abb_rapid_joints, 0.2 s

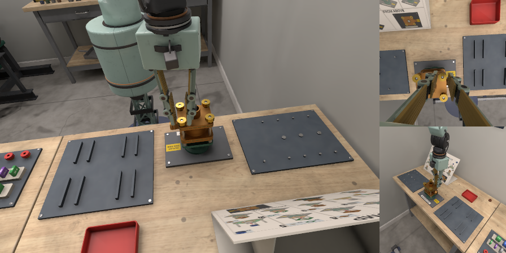R joints 73 37 115 0 28 29, 236 -654 176, 0 0 -100, -98 20 0, 32. Torso joints 243. Camera 234 -1087 563, 4 70 -71, 99 -12 -7
MoveAbsJ [72.5,36.6,115.4,0.0,28.0,29.0], vmax, fine, tool0;
g_MoveTo 31.7;
Set_torso [243.0];

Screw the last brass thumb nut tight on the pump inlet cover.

MoveAbsJ [72.3,34.4,115.7,0.0,29.8,28.2], vmax, fine, tool0;
